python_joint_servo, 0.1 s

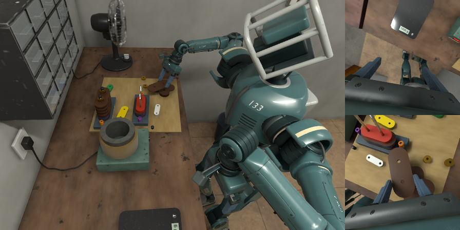R joints 103 129 -107 130 -92 63 -18, 272 -461 990, 45 15 -88, 30 -95 0, 57. L joints 109 63 -76 123 -65 110 -114, 329 248 1179, 0 -1 -100, 0 -100 1, 110. Torso joints 445. Base. Camera 562 462 1747, -25 -64 -72, -95 30 6
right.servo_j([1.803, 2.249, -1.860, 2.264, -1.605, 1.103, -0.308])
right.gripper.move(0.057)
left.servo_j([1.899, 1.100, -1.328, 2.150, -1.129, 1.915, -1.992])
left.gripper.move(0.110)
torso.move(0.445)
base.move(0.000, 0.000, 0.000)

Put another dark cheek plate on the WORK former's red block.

right.servo_j([1.829, 2.166, -1.830, 2.225, -1.505, 1.170, -0.443])
right.gripper.move(0.047)
